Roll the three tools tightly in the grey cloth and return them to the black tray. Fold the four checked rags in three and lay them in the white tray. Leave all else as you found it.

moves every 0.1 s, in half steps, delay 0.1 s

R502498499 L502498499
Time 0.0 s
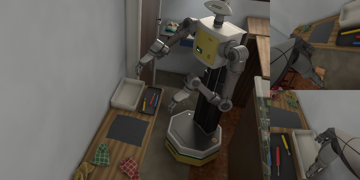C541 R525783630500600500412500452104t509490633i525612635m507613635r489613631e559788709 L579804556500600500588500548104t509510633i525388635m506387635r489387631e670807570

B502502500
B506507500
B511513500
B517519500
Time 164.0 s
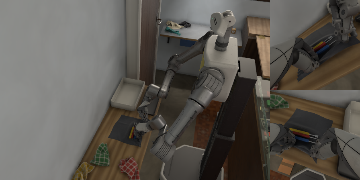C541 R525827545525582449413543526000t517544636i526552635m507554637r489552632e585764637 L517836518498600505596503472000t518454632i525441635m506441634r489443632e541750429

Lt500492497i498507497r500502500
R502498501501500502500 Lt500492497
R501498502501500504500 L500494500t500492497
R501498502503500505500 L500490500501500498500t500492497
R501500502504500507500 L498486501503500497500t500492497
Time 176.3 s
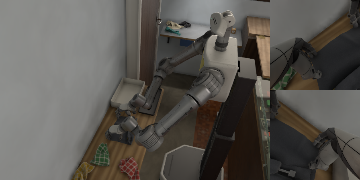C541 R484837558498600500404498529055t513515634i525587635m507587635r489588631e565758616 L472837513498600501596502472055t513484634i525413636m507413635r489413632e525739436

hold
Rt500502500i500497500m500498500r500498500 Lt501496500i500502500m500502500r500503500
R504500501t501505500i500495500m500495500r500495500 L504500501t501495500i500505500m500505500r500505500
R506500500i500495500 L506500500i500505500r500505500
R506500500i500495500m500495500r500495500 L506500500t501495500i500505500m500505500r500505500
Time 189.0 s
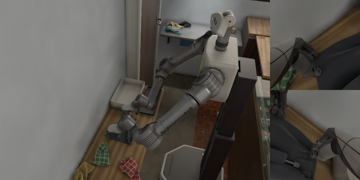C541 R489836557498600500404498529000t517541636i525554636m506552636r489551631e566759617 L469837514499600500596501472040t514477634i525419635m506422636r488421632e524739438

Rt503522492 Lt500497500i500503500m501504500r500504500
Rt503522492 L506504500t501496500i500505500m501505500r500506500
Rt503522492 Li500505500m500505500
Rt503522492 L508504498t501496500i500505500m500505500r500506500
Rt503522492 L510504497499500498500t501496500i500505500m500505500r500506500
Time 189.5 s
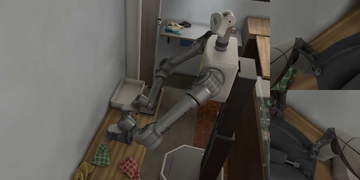C541 R489836557498600500404498529000t517541636i525554636m506552636r489551631e566759617 L470837514499600500596501472033t514475634i525424635m507427635r488427632e524739438

Rt503522492 L510504497t501496500i500505500m500505500r500506500
Rt503522492 L510504499t501496500i500505500m500505500r500506500
Rt503522492 L510504497t501496500i500505500m500505500r500506500
Rt503522492 L510504497t501496500i500505500m500505500r500506500
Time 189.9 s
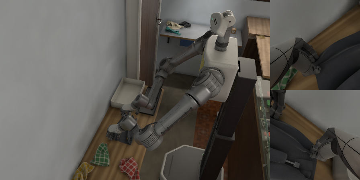C541 R489836557498600500404498529000t517541636i525554636m506552636r489551631e566759617 L471837514500600500596501472020t515469634i525430636m507434635r488436632e525739437

Rt503522492 L510504497t501496500i500505500m500505500r500506500
Rt503522492 L510504499t501496500i500505500m500505500r500506500
Rt503522492 L508504500t501496500i500505500m500505500r500506500
Rt503522492 L508504498499500496500t501496500i500505500m500505500r500506499
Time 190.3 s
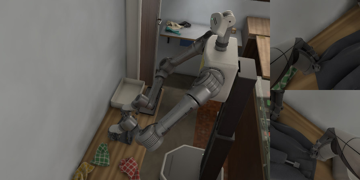C541 R489836557498600500404498529000t517541636i525554636m506552636r489551631e566759617 L472837514499600500596501472011t516465634i525435636m507440635r488442632e525739437

Rt503522492 Lt501496500i500505500m500505500r500505499
Rt503522492 Lt501496500i500505500m500505500
Rt503522492 L504504501498500501500t501496500i500505500m500505500r500502500
Rt503522492 Lt501496500i500505500
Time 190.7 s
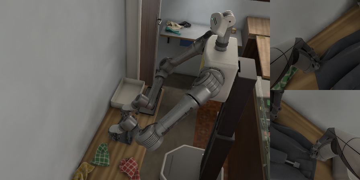C541 R489836557498600500404498529000t517541636i525554636m506552636r489551631e566759617 L473837513501600500596499472000t517460634i525442636m507446635r488448631e525739437

Rt503522492 Lt501495500i500505499
Rt503522492 Li500505499m500501500
Rt503522492 L504506499t500497499i499501499m500502499
Rt503522492 Lt501491497i498505498m499504498
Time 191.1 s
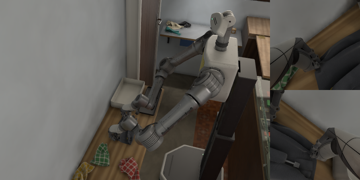C541 R489836557498600500404498529000t517541636i525554636m506552636r489551631e566759617 L473837514500600500596500472000t517459635i526446636m507447636r488449631e525739437

Rt503522492 Lt502484494i497509496m499506497
Rt503522492 Lt502479493i498510496m499507497
R497500503t503522492 L504500499t502479493
R493500504t503522492 L500496500t502479493
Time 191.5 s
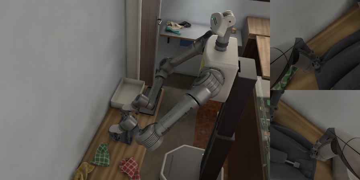C541 R489836557498600500404498529000t517541636i525554636m506552636r489551631e566759617 L473837513501600500596499472000t517459635i525447635m506448636r488449631e525739437

R489498505t503522492 L497490503t502479493
R487496507t503522492 L495484503t502479492e487486506
R487494507t503522492 L495482503t502479492
R491494504t503522492 L493484504t502479492
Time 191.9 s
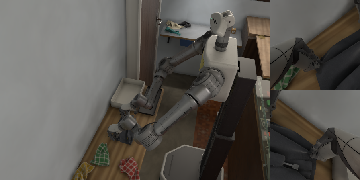C541 R486836557498600500404498529000t517541636i525554636m506552636r489551631e565758617 L471835514500600500596499472000t517459635i526448635m506448636r488449631e524737437

R493494504t503522492 L493486504t502479492
R495496503t503522492 L495490503t502479492
Rt503522492 L499494502t502479492
Rt503522492 Lt502479492
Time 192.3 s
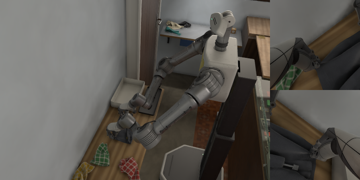C541 R484836558498600500404498529000t517541636i525554636m506552636r489551631e564757616 L470833514501600500596499472000t517459635i526448635m506448636r488449631e522735437

Rt503522492 Lt502479492
Rt503522492 Lt502479492
Rt503522492 Lt502479492
Rt502517494i498492497m500497498r500503500 Lt502479492
Rt500506497i500502499m500506499r500509500 Lt502479492
Rt499495498i501512501m500514500r500515501 Lt502479492
Rt499493499i500513500m500514500r500509499 Lt502479492
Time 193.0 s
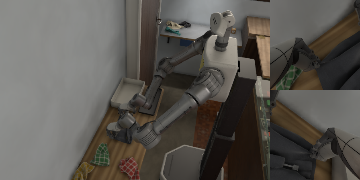C541 R484836558498600500404498529000t517541635i525554636m506554635r489555631e564757616 L470833514501600500596499472000t517459635i526448635m506448636r488449631e522735437

Rt499492500i500512498m500509500r500507500 Lt502479492
Rt499496500i500505499 Lt502479492
Rt500499500i500501500 Lt502479492
Lt502479492
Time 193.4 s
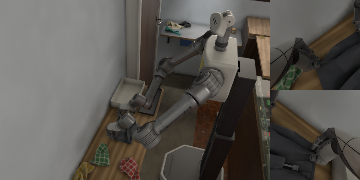C541 R484836558498600500404498529017t516534634i525567635m506567635r489567631e564757616 L470833514501600500596499472000t517459635i526448635m506448636r488449631e522735437

Rm500499500 Lt502479492
Lt502479492
Lt502479492
Lt502479492
Rt500499500i500501500m500502500r500502500 Lt502479492
R501492502t499495500i500505500m500506500r500505500 Lt502479492
R498486501t499492500i500508500m500509500r500508500 Lt502479492
R498484501t498490500i500510500m500510500r500510500 Lt502479492
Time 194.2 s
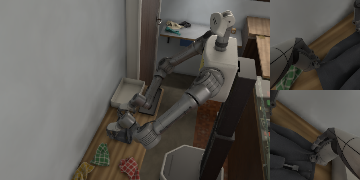C541 R484835558498600500404498529020t516533634i525569635m506569635r489569632e564757617 L470833514501600500596499472000t517459635i526448635m506448636r488449631e522735437

R499486502 Lt502479492
R497490503 Lt502479492
R496494501 Lt502479492
R496496501 Lt502479492
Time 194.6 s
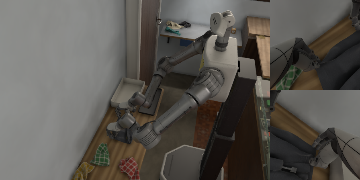C541 R483833558498600500404498529039t514523634i525578635m506579635r489579632e563756617 L470833514501600500596499472000t517459635i526448635m506448636r488449631e522735437

R496498501 Lt502479492
R496498501499500498500 Lt502479492
R499498502 Lt502479492
Lt502479492
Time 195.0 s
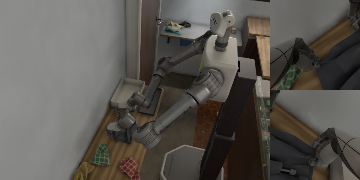C541 R482833558499600500404499529040t514523634i525578635m506579635r489579632e563756616 L470833514501600500596499472000t517459635i526448635m506448636r488449631e522735437

R501498502 Lt502479492
Lt502479492
Lt502479492
Lt502479492
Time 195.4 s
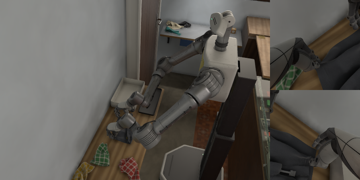C541 R481833558499600500404499529040t514523634i525578635m506579635r489579632e563756616 L470833514501600500596499472000t517459635i526448635m506448636r488449631e522735437

R504502501 Lt502479492
R504508501e497498495 Lt502479492
R504514501 Lt502479492
R504516501 Lt502479492
R504516501 Lt502479492
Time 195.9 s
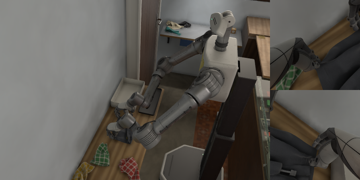C541 R482835558499600500404499529040t514523634i525578635m506579635r489579632e562756616 L470833514501600500596499472000t517459635i526448635m506448636r488449631e522735437

R504512501 Lt502479492
R504506501 Lt502479492
Lt502479492
Lt502479492
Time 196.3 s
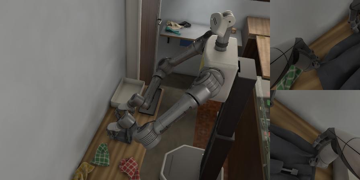C541 R482837558499600500404499529039t514523634i525579635m506579635r489579632e563757615 L470832514500600500596499472000t517459635i526448635m506448636r488449631e522735437

Lt502479492
Rt500501500i500499500r500498500 Lt502479492
Rt501505500i500496500m500496500r500495500 Lt502479492
R504506501i500495500r500494500 Lt502479492
Ri500495500m500496500r500494500 Lt502479492
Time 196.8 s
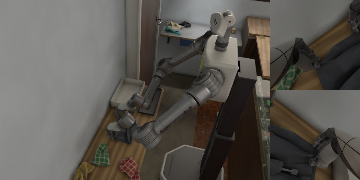C541 R482837558499600500404499529037t514524634i525577635m506577635r489576632e563757615 L470833514501600500596499472000t517459635i526448635m506448636r488449631e522735437

Rt501505500i500495500m500496500r500494500 Lt502479492
Ri500495500m500496500r500494500 Lt502479492
Rt501505500i500495500m500496500r500494500 Lt502479492
Rt501506500i500495500m500496500r500494500 Lt502479492
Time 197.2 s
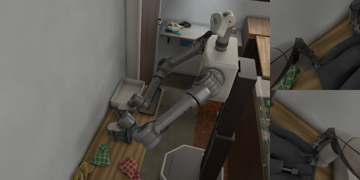C541 R482837558499600500404499529030t514525634i525571635m506572635r489569632e563757615 L470833514501600500596499472000t517459635i526448635m506448636r488449631e522735437

Ri500495500m500496500r500494500 Lt502479492
Rt501507500i500495500m500496500r500494500 Lt502479492
Rt501508499i500495500m500496500r500494500 Lt502479492
Rt501508499i500495500m500496500r500494500 Lt502479492
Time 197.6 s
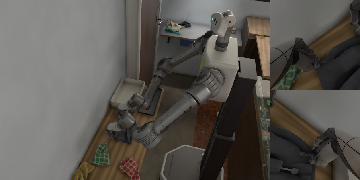C541 R482837558499600499404500529023t515527635i525565635m506567635r489561632e563757615 L470832514500600500596499472000t517459635i526448635m506448636r488449631e522735437

Rt501508499i500495500m500496500r500494500 Lt502479492
Rt501506500i500495500m500496500r500494499 Lt502479492
Rt501505500i500495500m500496500 Lt502479492
Rt501505500i500495500m500495500 Lt502479492
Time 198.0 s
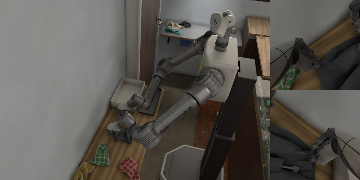C541 R482837558499600499404499529010t516534634i525559636m506562635r489554632e563757614 L470833514501600500596499472000t517459635i526448635m506448636r488449631e522735437

Rt501506500i500494499m500495500r500499500 Lt502479492
Rt501506500i500495499m500495500 Lt502479492
Rt501507500m500495500 Lt502479492
Rt501508499m500495500 Lt502479492
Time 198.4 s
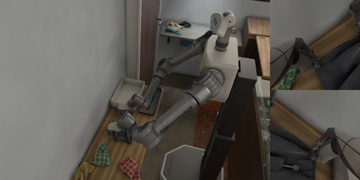C541 R482836558499600499404499529001t516537635i525553635m506556635r489551631e563757615 L470832514500600500596499472000t517459635i526447635m506448636r488449631e522735437

Rt501508498i499498499m500499499 Lt502479492
Rt502515496i498494498m500497499 Lt502479492
Rt502521493i497490496m500496498 Lt502479492
Rt503522492i497489495 Lt502479492
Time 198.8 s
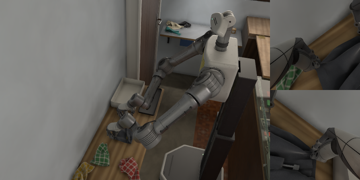C541 R482836558499600499404499529000t517540635i525553635m506553635r489551631e563757615 L470833514501600500596499472000t517459635i526447635m506448636r488449631e522735437

Rt502521492m499495497 Lt502479492
R505508503t502521492 Lt502479492
Rt502521492 Lt502479492
R507506502t502520493 Lt502479492
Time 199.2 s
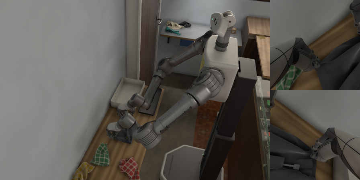C541 R482837558499600499404499529000t517541635i526553635m506552635r489551631e563757615 L470833514501600500596499472000t517459635i526447635m506448636r488449631e522735437

R508506500t502520493 Lt502479492
R508506500t502520493 Lt502479492
R510506499t502519493 Lt502479492
R511506501t502519493 Lt502479492
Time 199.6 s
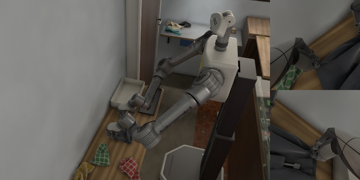C541 R483837558499600500404499529000t517542635i526553635m506553635r489551631e563757615 L470833514501600500596499472000t517459635i526447635m506448636r488449631e522735437

R511506501t502519493i496488495 Lt502479492
R510506499t502519493 Lt502479492
R510506499t502519493 Lt502479492
R510506499t502519493 Lt502479492
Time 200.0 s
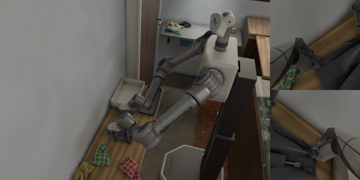C541 R484837558499600500404499529000t517543635i526554636m506553635r489551631e564757615 L470833514501600500596499472000t517459635i526447635m506448636r488449631e522735437

R510506499t502519493 Lt502479492
Rt502519493 Lt502479492
R508506500t502519493 Lt502479492
Rt502519493 Lt502479492
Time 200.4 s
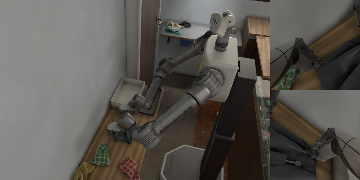C541 R484837557499600500404499529000t517543635i526554636m506553635r489551631e564758615 L470833514501600500596499472000t517459635i526447635m506448636r488449631e522735437

Rt502519493 Lt502479492
Rt502519493 Lt502479492
Rt502518493 Lt502479492
Rt502518493 Lt502479492
R506502500t502518493 Lt502479492
R504496501t502519493 Lt502479492
R502488501t502519493 Lt502479492
R502480501t502519493 Lt502479492
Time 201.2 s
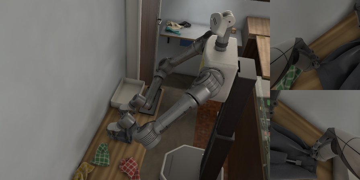C541 R485836557499600500404499529000t517543635i526554636m506553635r489551631e564758616 L470833514501600500596499472000t517459635i526447635m506448636r488449631e522735437

R503478503t502519493 Lt502479492
R501482502t502519493e491488504 Lt502479492
R501488502t502519493 Lt502479492
Rt502519493 Lt502479492
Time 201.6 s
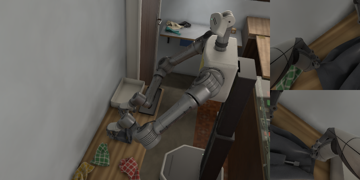C541 R485833557499600500404499529000t517543635i526554636m506553635r489551631e564756617 L470832514501600500596499472000t517459635i526447635m506448636r488449631e522735437

Rt502519493 Lt502479492
Rt502519493 Lt502479492
Rt502519493 Lt502479492
R504494501t502519493 L504494499t502479492
R506490500501500502500t502519493 L510486497501500502500t502479492
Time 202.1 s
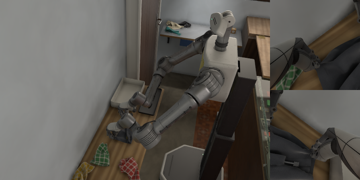C541 R485832557499600500404499529000t517543635i526554636m506553635r489551631e563756618 L470832514501600500596499472000t517459635i526447635m506448636r488449631e522735437

R510486499501500504500t502519493 L515478496501500504500t502479492
R516484498501500504500t502519493 L519472495502500506500t502479492
R518484497501500504500t502519493 L521470494502500506500t502479492
R518484497501500504500t502519493 L523472494502500506500t502479492
